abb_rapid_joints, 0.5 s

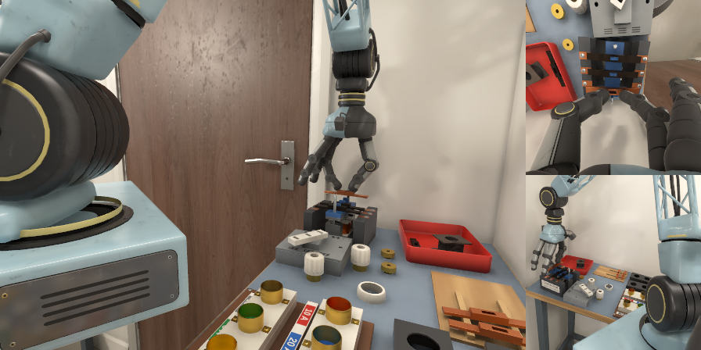R joints 29 27 44 115 -24 47 -87, 622 71 133, -1 1 -100, -43 90 1, 16, tips 0 -19 176, 30 100 174, 0 20 179, -30 94 176. Torso joints 480. Camera 88 -397 264, 53 83 -17, 84 -54 0
MoveAbsJ [28.6,26.6,43.5,115.3,-23.6,47.5,-87.0], vmax, fine, tool0;
g_MoveTo 15.8;
Set_thumb [0.0,-18.9,176.2];
Set_index [30.3,100.4,174.3];
Set_middle [0.0,20.2,178.9];
Set_ring [-30.3,94.1,175.9];
Set_torso [479.8];

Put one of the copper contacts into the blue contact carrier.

MoveAbsJ [26.8,28.4,41.8,115.1,-25.2,46.8,-84.8], vmax, fine, tool0;
g_MoveTo 0.9;
Set_thumb [0.0,-4.6,170.5];
Set_index [30.3,100.0,174.5];
Set_middle [0.0,-3.4,169.1];
Set_ring [-30.3,94.2,175.9];
